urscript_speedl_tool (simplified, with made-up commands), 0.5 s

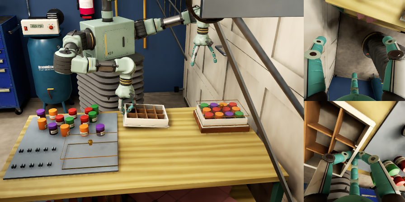R -136 714 1307, -9 100 -4, -99 -9 -8, 1, tips 0 -15 145, 5 2 145, -4 3 146. L 274 534 1588, 0 100 0, -62 0 -78, 142, tips 0 82 147, 71 -41 147, -71 -41 147. Base. Camera 769, 0 45 89, 100 0 0

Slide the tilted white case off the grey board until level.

right: speedl(in_tool([0.003, -0.004, 0.029, 0.13, 0.00, -0.01]), a=5)
right: rq_move(210)
right: set_thumb([0.000, 0.000, 0.000])
right: set_index([0.000, 0.000, 0.000])
right: set_middle([0.000, 0.000, 0.000])
left: speedl(in_tool([0.000, 0.000, 0.000, 0.00, 0.00, 0.00]), a=5)
left: rq_move(0)
left: set_thumb([0.000, 0.000, 0.000])
left: set_index([0.000, 0.000, 0.000])
left: set_middle([0.000, 0.000, 0.000])
set_base([0.000, 0.000, 0.000])
